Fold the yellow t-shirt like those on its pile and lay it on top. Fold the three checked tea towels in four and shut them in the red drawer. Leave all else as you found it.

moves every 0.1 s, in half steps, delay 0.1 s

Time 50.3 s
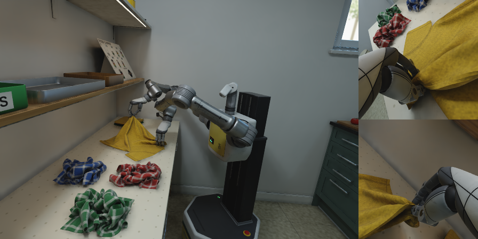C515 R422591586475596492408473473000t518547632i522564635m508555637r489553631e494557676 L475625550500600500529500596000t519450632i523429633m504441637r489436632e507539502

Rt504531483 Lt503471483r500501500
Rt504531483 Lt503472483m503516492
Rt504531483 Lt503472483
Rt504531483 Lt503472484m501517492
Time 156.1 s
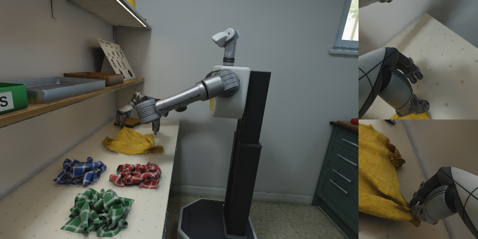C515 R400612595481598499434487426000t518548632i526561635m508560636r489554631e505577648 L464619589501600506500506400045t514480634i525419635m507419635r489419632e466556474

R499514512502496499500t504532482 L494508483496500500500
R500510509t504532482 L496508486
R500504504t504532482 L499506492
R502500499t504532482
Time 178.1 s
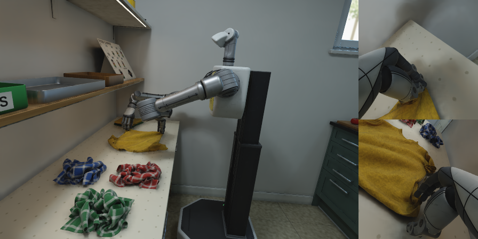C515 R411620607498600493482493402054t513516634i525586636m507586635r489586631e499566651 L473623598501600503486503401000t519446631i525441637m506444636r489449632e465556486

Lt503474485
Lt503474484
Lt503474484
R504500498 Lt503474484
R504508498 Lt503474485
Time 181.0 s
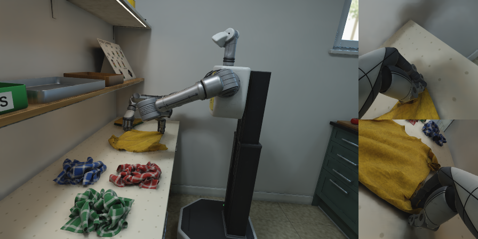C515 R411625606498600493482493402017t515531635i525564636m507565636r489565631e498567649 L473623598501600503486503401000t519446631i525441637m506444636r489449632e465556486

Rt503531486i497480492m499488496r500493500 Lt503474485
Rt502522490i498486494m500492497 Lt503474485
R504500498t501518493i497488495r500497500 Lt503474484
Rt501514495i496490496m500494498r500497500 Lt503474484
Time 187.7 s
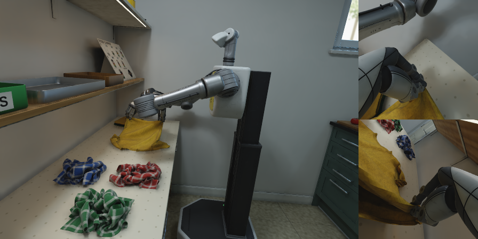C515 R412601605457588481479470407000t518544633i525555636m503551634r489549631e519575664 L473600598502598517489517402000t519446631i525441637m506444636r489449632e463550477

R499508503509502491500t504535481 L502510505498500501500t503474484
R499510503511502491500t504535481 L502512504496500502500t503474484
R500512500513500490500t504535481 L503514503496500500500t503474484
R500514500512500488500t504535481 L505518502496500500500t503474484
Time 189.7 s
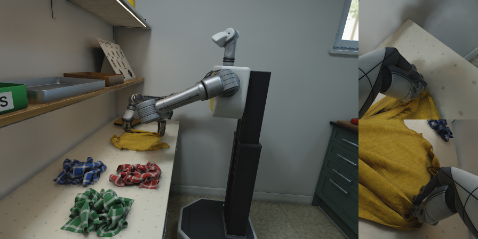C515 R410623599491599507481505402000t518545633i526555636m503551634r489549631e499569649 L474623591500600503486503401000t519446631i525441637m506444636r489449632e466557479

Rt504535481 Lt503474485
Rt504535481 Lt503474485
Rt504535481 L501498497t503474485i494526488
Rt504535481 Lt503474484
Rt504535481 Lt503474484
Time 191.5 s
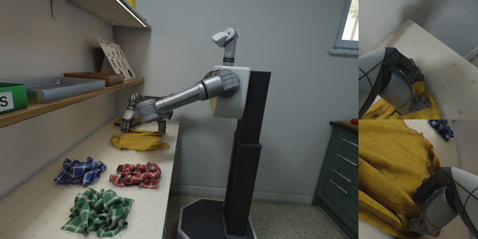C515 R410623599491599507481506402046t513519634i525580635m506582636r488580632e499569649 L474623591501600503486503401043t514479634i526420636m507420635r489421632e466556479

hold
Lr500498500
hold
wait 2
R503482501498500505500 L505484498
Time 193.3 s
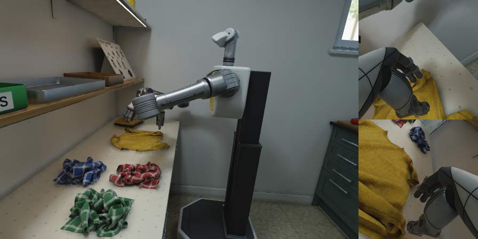C515 R414604600471596495475488404049t513518634i525584635m506583635r489584631e511571661 L472601567500600505499505400050t513482634i525416635m507416635r489416631e467545452

R518484496494506507500 L491492412498494501500
R517486494 L491496418497494499500e531466429
R515486495499504498500 L491500423499492498500e534466434
R514488496498504496500 L492502425499492498500
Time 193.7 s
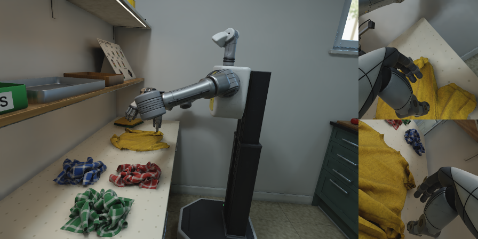C515 R417601599467594493472484405049t513518634i525584635m506583635r489584631e516573663 L470599548499600504503504400050t513482634i525416635m507416635r489416631e474539434

R515488495498504496500 L492500425500494500500
R518488496498502496500 L491500423498494501500
R518488496500502496500 L494500424498492501500
R517490494500504496500 L492500425499492498500
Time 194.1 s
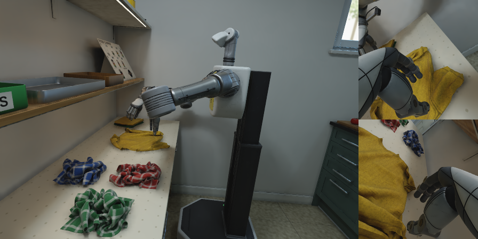C515 R420598598470595493469484406049t513518634i525584635m506583635r489584631e517573664 L468599532499600504509504400050t513482634i525416635m507416635r489416631e484532420

R517490494498504496500 L492498425499494498500
R515492495498502496500 L493498431500494500500
R515494495499502498500 L495500441500494500500
R512496497499502498500 L497500455
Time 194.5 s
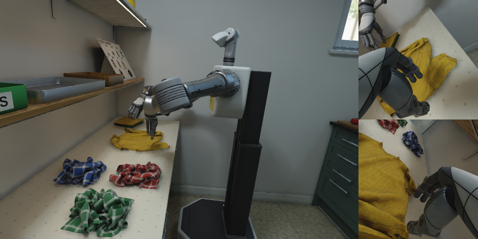C515 R424597597472596494467484407049t513518634i525584635m506583635r489584631e518573665 L466599516499600505514505401050t513482634i525416635m507416635r489416631e495524409

R508498499 L497500469498496501500
L500498485
hold
hold
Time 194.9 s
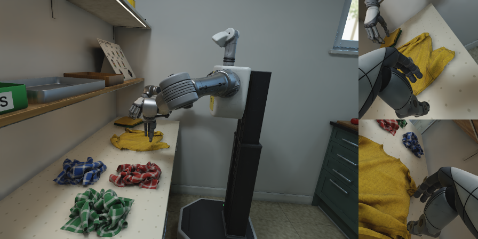C515 R425596596473596493466484407049t513518634i525584635m506583635r489584631e519573665 L465600508499600504517505402050t513482634i525416635m507416635r489416631e500521405

hold
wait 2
R503498503 L503500503
hold
hold
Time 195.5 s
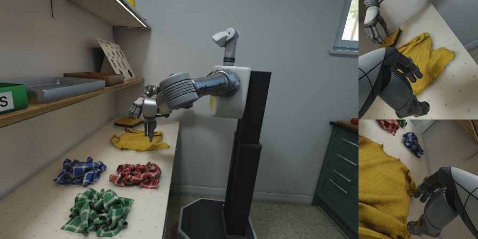C515 R425596597473596493466484407049t513518634i525584635m506583635r489584631e519573665 L465600508499600504517504402050t513482634i525416635m507416635r489416631e499521405

hold
B502504501
B508515504
L499500498 B514527506
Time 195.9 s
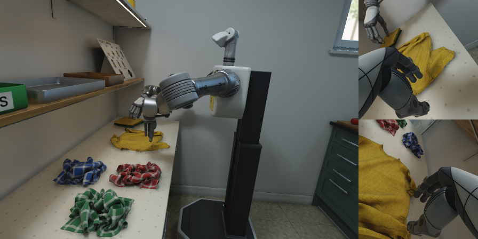C515 R425596596473596493466484407049t513518634i525584635m506583635r489584631e519573665 L465599508499600504517504402050t513482634i525416635m507416635r489416631e499521404

B516532507
B514527506
B507514504
hold
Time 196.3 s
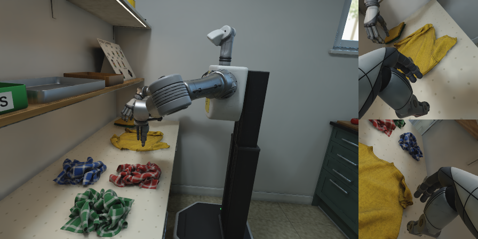C515 R415597579474596494468485407049t513518634i525584635m506583635r489584631e509573652 L457601492499600505519505402050t513482634i525416635m507416635r489416631e494521392

hold
hold
hold
hold
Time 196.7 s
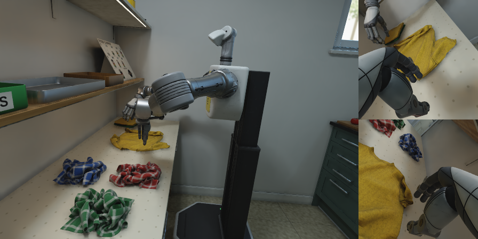C515 R417596582473596492468484407049t513518634i525584635m506583635r489584631e509573652 L458599495499600504519504402050t513482634i525416635m507416635r489416631e494521391

hold
hold
hold
hold
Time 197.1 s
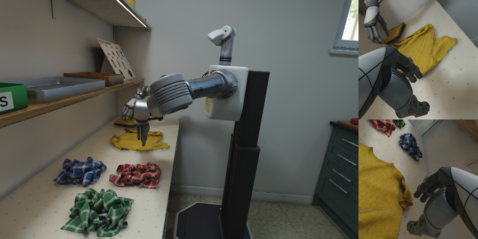C515 R416596581473596493468484407049t513518634i525584635m506583635r489584631e508573651 L458600494499600504519504402050t513482634i525416635m507416635r489416631e495521391

R501502488t500501500i500499500m500499500r500499500 L501500508t500499500i500502500m500501500r500501500
R500504476499502498500t501505500i500496500m500495500r500495500 L501500517t501495500i500505500m500505500r500505500
R500506462501504497500t501508500i500492500m500492500r500492500 L502500528t501492500i500508500m500508500r500508500
R499508454501504497500t502510500i500490500m500490500r500490500 L501502537t502490500i500510500m500510500r500510500
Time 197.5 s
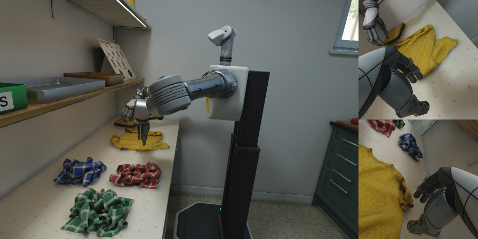C515 R416597577474596493467484407044t514521634i525581635m506580635r489581631e508574650 L458600496499600504519504402044t514480634i525420636m507419635r489419631e493522392

R499512450501504497500t502511500i500489500m500489500r500489500 L503506540t502490500i500511500m500511500r500511500
R498516448498506496500t502510500i500490500m500489500r500489500 L502508543500498500500t502490500i500511500m500511500r500511500
R497518446498506496500t502510500i500489500m500490500r500490500 L502510543t501491500i500508500m500511500r500511500
R496520447501506497500t501507500i500496500m500495500r500495500 L504512542t501492501i500506500m500505500r500505500
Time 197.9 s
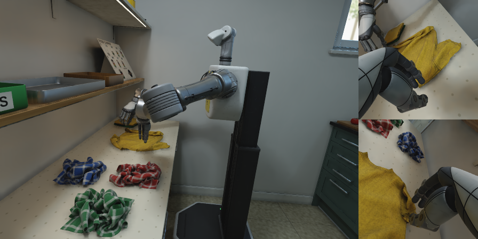C515 R416601566477597494463485408017t516534634i525568635m506567635r489567631e504577643 L458602505499600504520504402018t516467634i525433636m507433636r489432631e488529396

R496522449501506497500t500503500i500496500m500497500r500496500 L503514540t500498501i500504500m500504500r500504500
R495520450498506496500 L502514539t500497500
R496522452498504496500t500507498i499494499m500496499r500499500 L503516540t500496498i500504499m500503499r500501500
R494524452500504496500t500501500i500499500m500499500 L503518540t500498500i500501500m500501500
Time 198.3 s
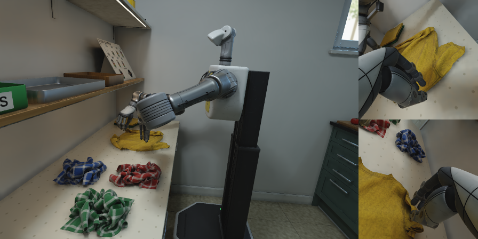C515 R414606555480598495458487410008t517538634i525563635m506562635r489562631e500581634 L458605514499600504520504402008t516462635i525438636m507438636r489438631e483537403

R493528455501504493500t500505498i499498499m500498499 L503522540
R491528456499504492500t499498501i500502500m500501500 L502528539500500500500m500499500
R489530457499502492500 L503536536i500499500
R488532459499502492500i501501501 L505540535
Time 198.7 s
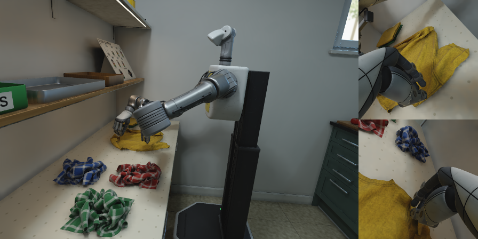C515 R412612545486599495455489411003t517541634i524561635m506561635r489562631e496583625 L458611522500600503520503402006t517461635i525439636m507439635r489438631e479545410

R488530464499502494500 L506538532
R489528470500502496500 L503534527
R492520477500502496500 L503528521
R495514485 L504520514
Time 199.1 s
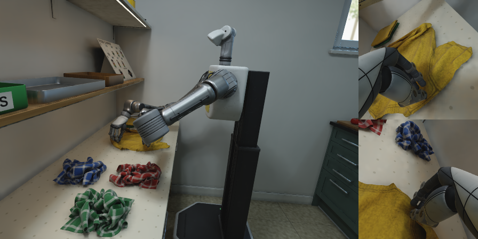C515 R410618538491599495454491412006t517540634i525562635m506561635r489562631e492584617 L458618528500600503520503402006t517461635i525438636m507438635r489438631e477554416

R499506494 L503508507
R502500499500500500500
hold
hold
hold
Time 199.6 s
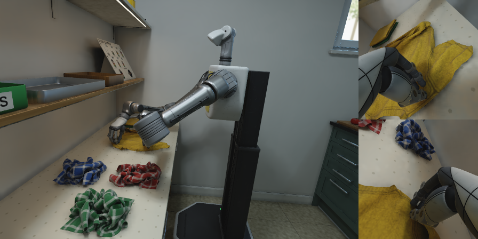C515 R409621536492600495453492412005t517540634i525561635m506561635r489562631e491584614 L458621530500600504520504402006t517461635i525438636m507438635r489438631e478557418

R502504499 L503504501
R500516500 L503514501
R500522500 L501520502
R500522500 L501518502
R500518500 L501514502
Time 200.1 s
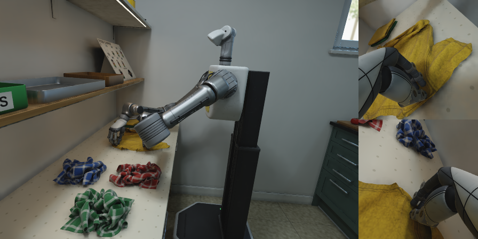C515 R409624536492600495453492412005t517540634i525561635m506561635r489562631e492585613 L458624530500600504520504402006t517461635i525438636m507438635r489438631e478559418

R503512501 L503510501
Lt500500499
R500508500t500499500
hold
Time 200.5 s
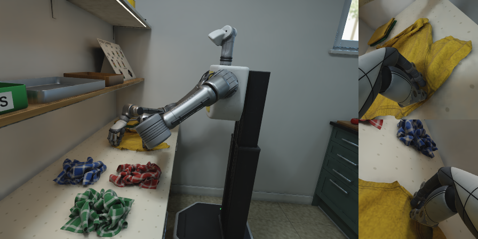C515 R409625536492600495453492412005t517540634i525561635m506561635r489562631e492585613 L458625530499600504520504402006t517461635i525438636m507438635r489438631e479560419

R503508501 Lt500499500
L503506501
Rt500500501 Lt500498499i500502499r500503500
Lt500493498i499505498m500502499r500506500
R502508499 L502506499t500493498
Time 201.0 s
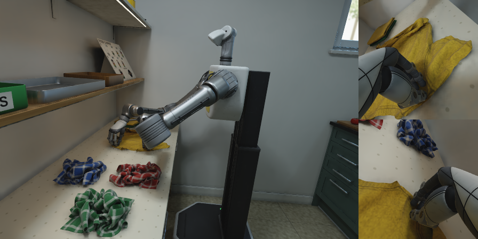C515 R408625536492600495453492412006t517539634i525561635m506561635r489562631e492585613 L458625530499600503520503402006t517461634i525439635m507438635r489438632e478560419

R500508496 L503506497t501492498i499504499
R500506491 L503504492t500492498m500502500
R498506486 L502504486t500494498m500501500
R496506477 L501504482t500497499r500501500
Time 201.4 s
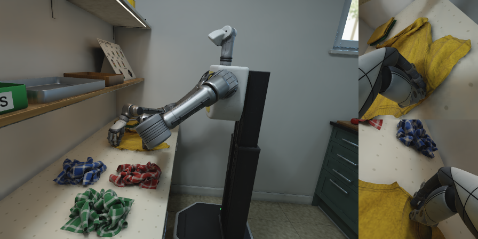C515 R408625535492600496453492412008t516537635i525561635m506561635r489562631e491585612 L458626529499600503520503402000t518456632i524443634m507440634r489443631e479560418

R497506475t501505499 L501504478t499501500i500501500
R497506473t501506498 L501506473t499503501i500501500
R497504473t501507498 L501506473t499503501i501500500
R497504475t501507498 L502508475t499503501m500500501
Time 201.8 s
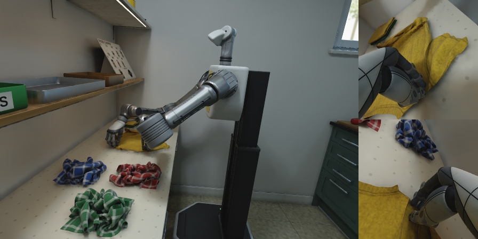C515 R407625531492600496453493412010t516535636i525561635m506561635r489562631e490584608 L458625526499600504520504402000t518455632i524441635m507440634r489444631e481558415

R497504475t501506498 L502508475t499503501
R497504475t501506498 L503508472i499504499m500499500
R496504476 L503510472t499502501i499504499
R496502476 L503510472
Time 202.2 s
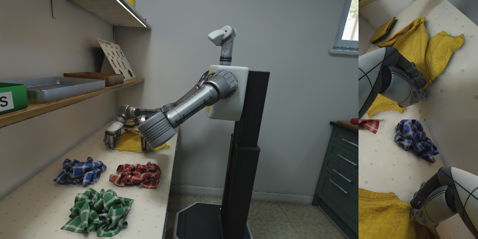C515 R406625525492600496453493412005t517540634i525561635m506561635r489562631e488584604 L458625521499600505520505402004t517458633i526437636m507440635r489444631e483556411

R497502475 L501508473t500502501i499503499m500499501r500493500
R496504476 L501510473i499505498
R502500505500500500500t500502500 L501500506500500500500i498507498
Li498509497
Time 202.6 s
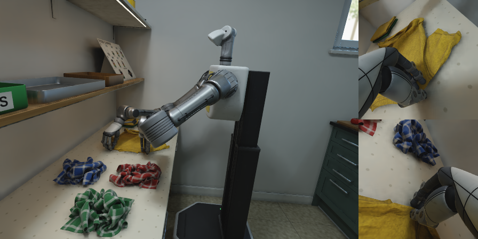C515 R405625521492600496453492412005t517540634i525561635m506561635r489562631e487583600 L459625517499600505520505402009t517461635i526432637m507438636r489439631e485554408

Li499506498
R503498501t500498501 Lm500499500
Rt499497501 Li500499501
Li500497501
